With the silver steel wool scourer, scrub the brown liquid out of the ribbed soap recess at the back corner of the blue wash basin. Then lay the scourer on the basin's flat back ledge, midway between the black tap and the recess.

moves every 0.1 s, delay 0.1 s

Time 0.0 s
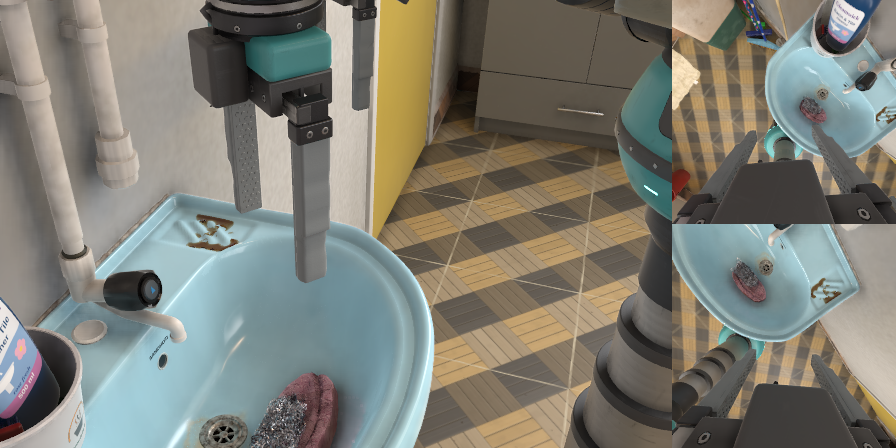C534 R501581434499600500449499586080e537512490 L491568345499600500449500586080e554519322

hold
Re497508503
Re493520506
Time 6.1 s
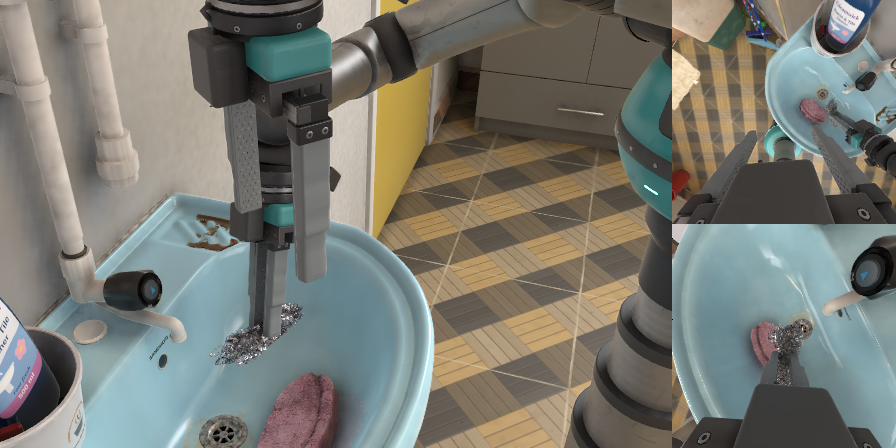C534 R480631397489595471442518579015e519580474 L491568345499600500449500586080e554519322

R491480537505527498500
R491483538505527498500
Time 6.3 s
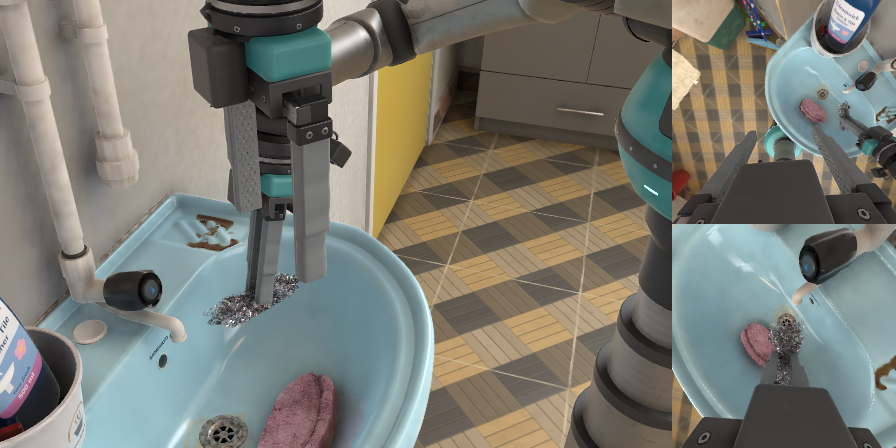C534 R479627403486596475455516588015e519578476 L491568345499600500449500586080e554519322

R490488540505528498500
R489493542506528498500
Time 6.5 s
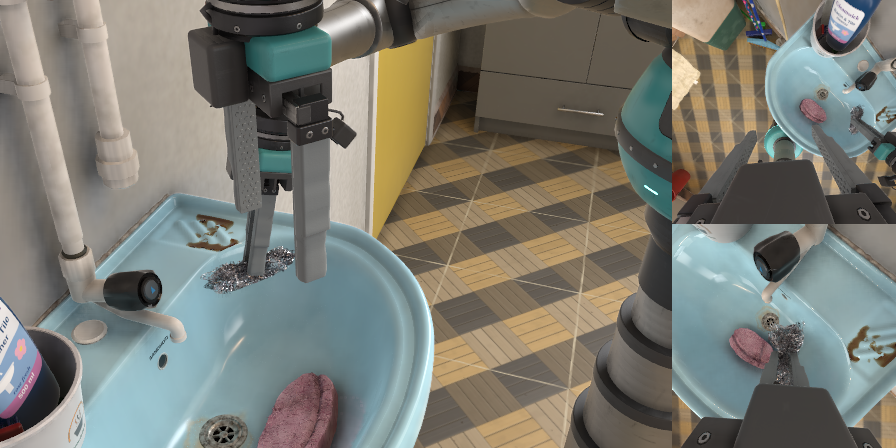C534 R476623414482597484480512597015e521571482 L491568345499600500449500586080e554519322

R489498543506528498500
R489502542505528498500
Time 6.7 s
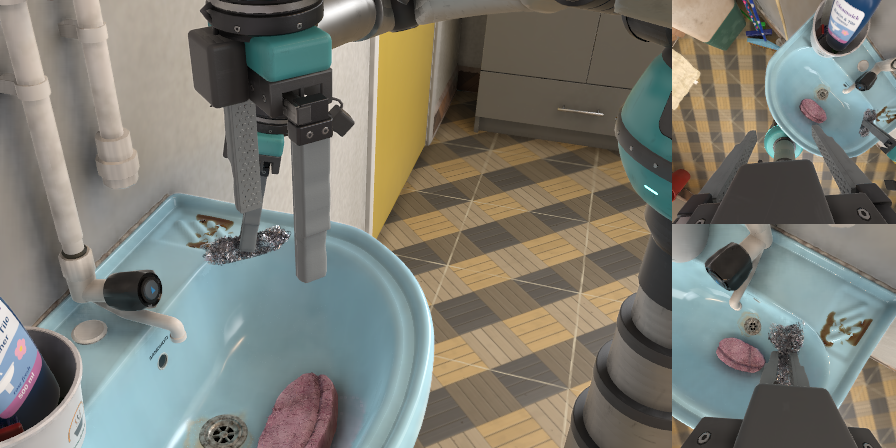C534 R473622424481598492501508600015e522567485 L491568345499600500449500586080e554519322

R490504542505527498500
R491504539505525499500
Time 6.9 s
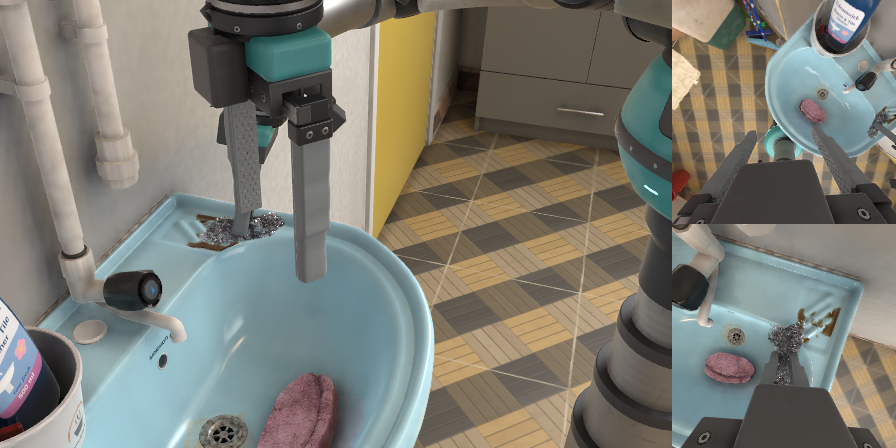C534 R472623431481598498517506598015e523565486 L491568345499600500449500586080e554519322

R493504530504519499500
R495502519503513499500
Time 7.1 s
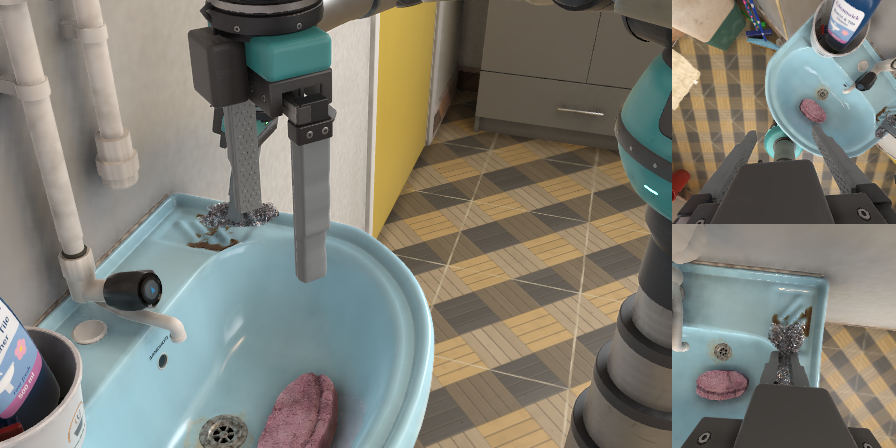C534 R470624440482598505537502593015e524561488 L491568345499600500449500586080e554519322

R497501510
R499501503501502500500
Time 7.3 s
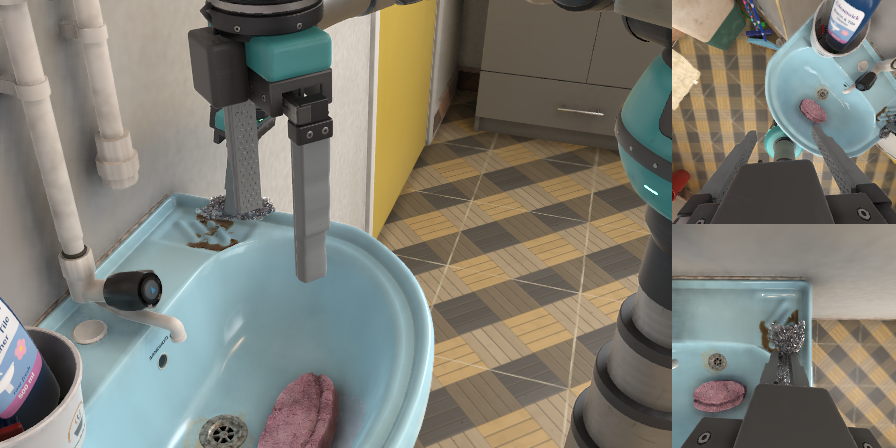C534 R469624442483598508542500591015e524561488 L491568345499600500449500586080e554519322

hold
hold
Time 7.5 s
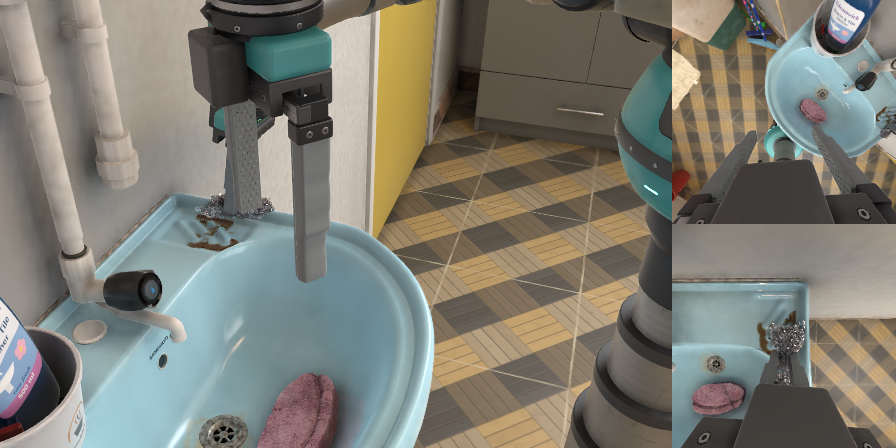C534 R469624443483598508542500591015e524561488 L491568345499600500449500586080e554519322

hold
R500503501
R500508502499501500500
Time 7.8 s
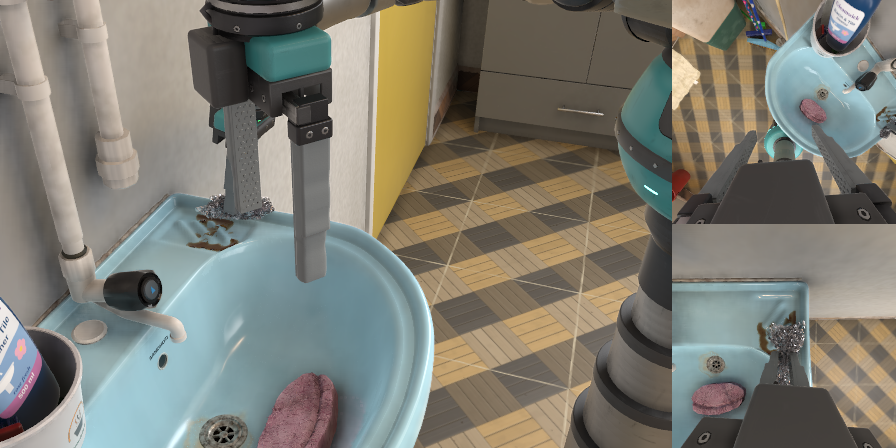C534 R469624442483598508542500591015e524562488 L491568345499600500449500586080e554519322

R500512504
R500514505500502499500
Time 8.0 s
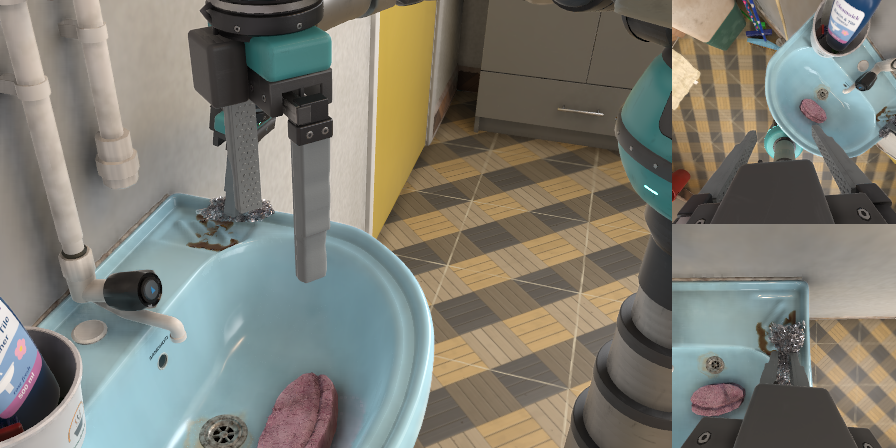C534 R469626443483598508543500590015e524562489 L491568345499600500449500586080e554519322

R499515505500502499500
R497514505499502499500
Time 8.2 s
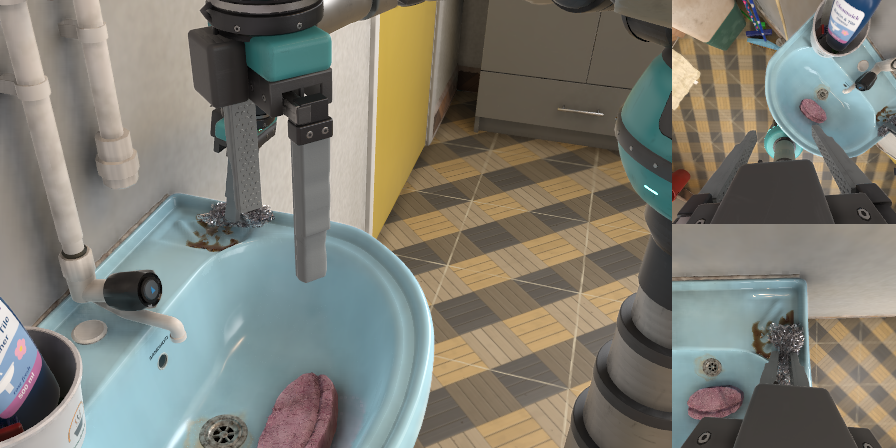C534 R469630444484598508544500590015e524563488 L491568345499600500449500586080e554519322

R487509508
R475504511
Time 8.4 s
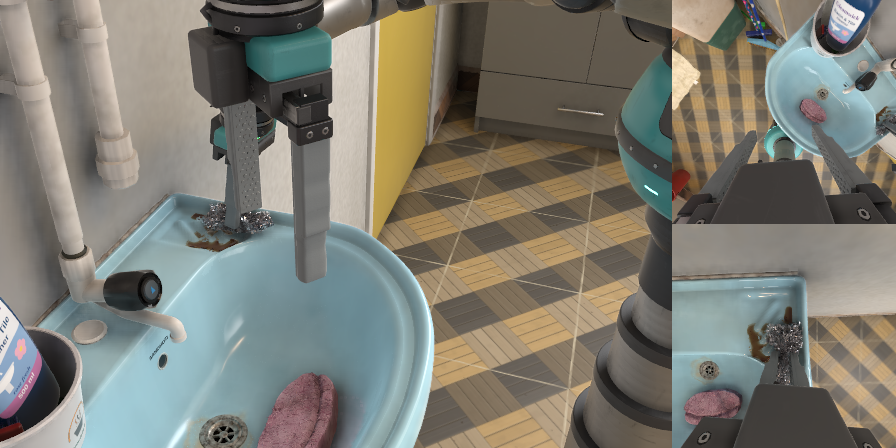C534 R468632445484598507545500589015e524563488 L491568345499600500449500586080e554519322

R467503511501500500505
R470502509501500501500
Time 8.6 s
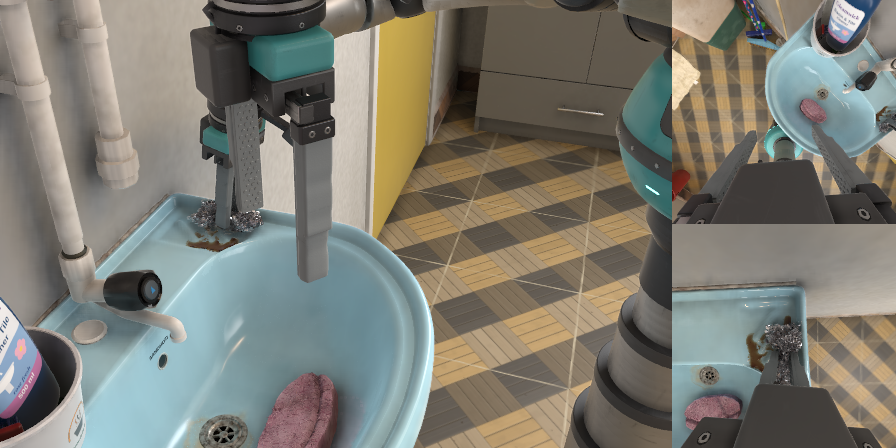C534 R462632448485599507546500589015e522568484 L491568345499600500449500586080e554519322

R490502503502500505500
R508502499504500508500
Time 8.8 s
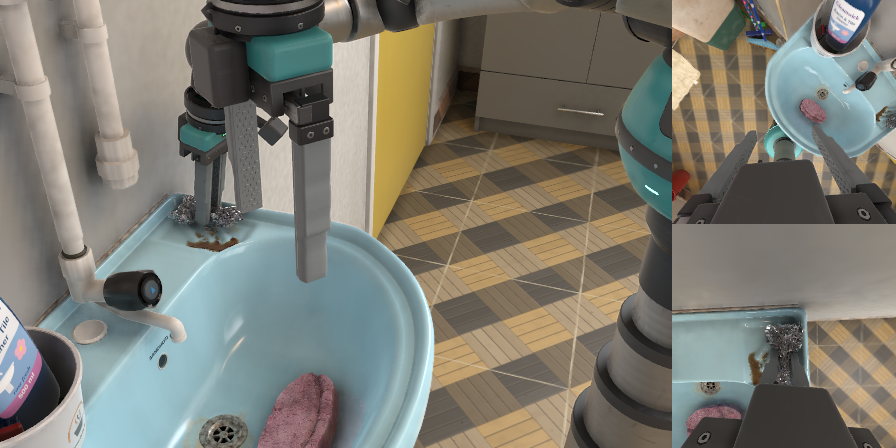C534 R457632449485599508546500589014e521569483 L491568345499600500449500586080e554519322

R498501501505498510500
R483502506506496511500
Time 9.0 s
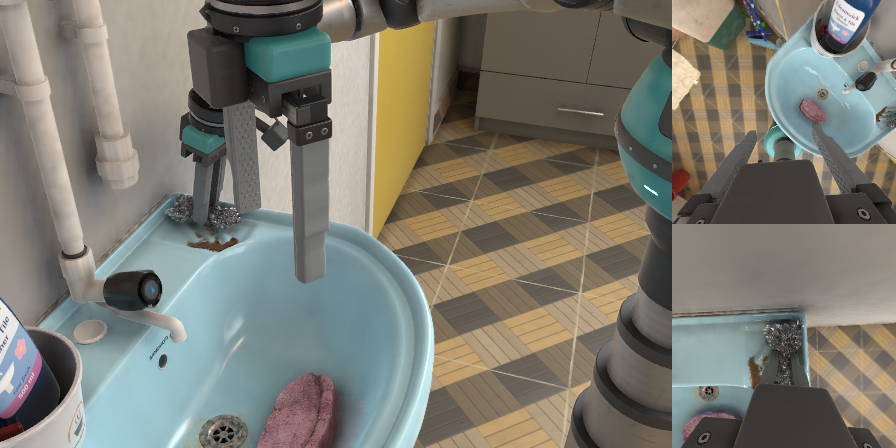C534 R458632449477597511545500589014e523567485 L491567345499600500449500586080e554519322

R493502503507496514500
R516501495508496516500
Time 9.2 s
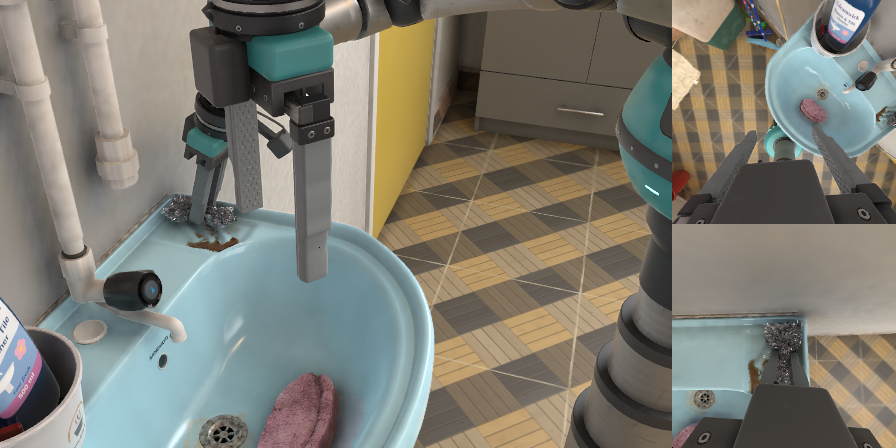C534 R454632450468594515542500591014e524567487 L491568345499600500449500586080e554519322

R528500489508497516500
R524501487507500516500
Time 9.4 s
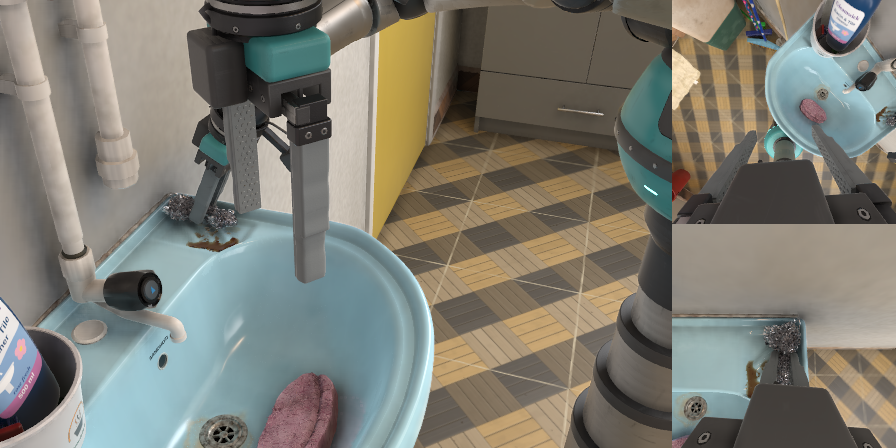C534 R459632448456587519539499592014e526564489 L491567345499600500449500586080e554519322

R502501492506502516500
R484500497506504514500
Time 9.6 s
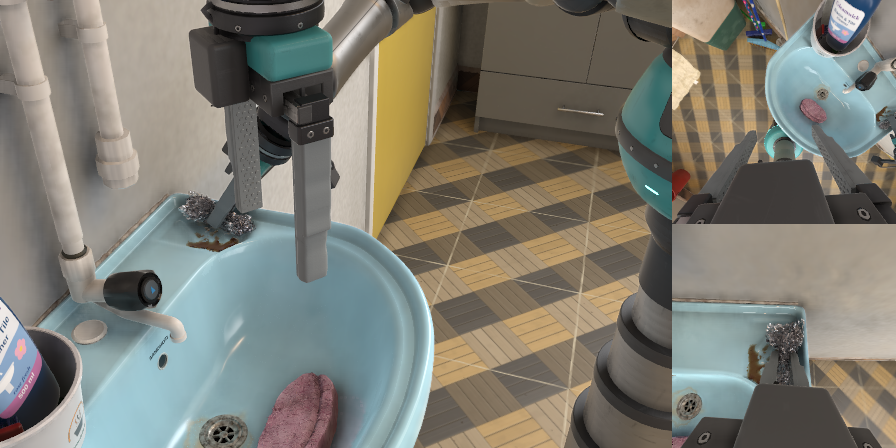C534 R463632446445580524540500592014e527568488 L491568345499600500449500586080e554519322

R494500493504507508500
R511501487501509503500
